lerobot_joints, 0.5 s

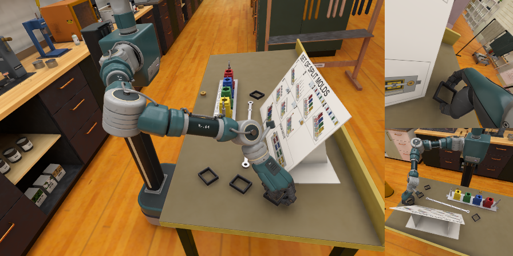R joints 97 60 -120 85 56 -51 77, 620 -411 876, 0 0 -100, 83 -55 0, 44, tips 15 18 124, 23 77 125, 6 77 125, -9 40 59, -21 40 53. Torso joints 689. Base. Camera 551 -836 1481, -27 73 -62, 96 23 -14
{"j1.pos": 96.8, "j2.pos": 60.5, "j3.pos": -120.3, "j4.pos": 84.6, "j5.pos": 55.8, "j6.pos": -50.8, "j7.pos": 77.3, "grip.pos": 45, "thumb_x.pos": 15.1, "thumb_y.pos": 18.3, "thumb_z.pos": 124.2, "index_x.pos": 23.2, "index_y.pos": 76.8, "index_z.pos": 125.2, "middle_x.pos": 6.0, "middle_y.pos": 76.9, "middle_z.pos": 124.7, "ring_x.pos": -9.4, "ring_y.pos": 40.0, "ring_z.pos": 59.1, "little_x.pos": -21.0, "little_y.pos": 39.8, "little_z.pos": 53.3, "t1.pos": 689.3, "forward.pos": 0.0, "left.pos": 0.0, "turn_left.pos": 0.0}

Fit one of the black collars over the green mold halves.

{"j1.pos": 98.2, "j2.pos": 61.0, "j3.pos": -119.5, "j4.pos": 85.1, "j5.pos": 57.0, "j6.pos": -52.3, "j7.pos": 75.6, "grip.pos": 30, "thumb_x.pos": 16.2, "thumb_y.pos": 34.5, "thumb_z.pos": 121.5, "index_x.pos": 22.5, "index_y.pos": 68.1, "index_z.pos": 123.9, "middle_x.pos": 6.1, "middle_y.pos": 69.0, "middle_z.pos": 123.6, "ring_x.pos": -10.4, "ring_y.pos": 41.7, "ring_z.pos": 56.6, "little_x.pos": -21.0, "little_y.pos": 40.8, "little_z.pos": 51.7, "t1.pos": 689.4, "forward.pos": 0.0, "left.pos": 0.0, "turn_left.pos": 0.0}
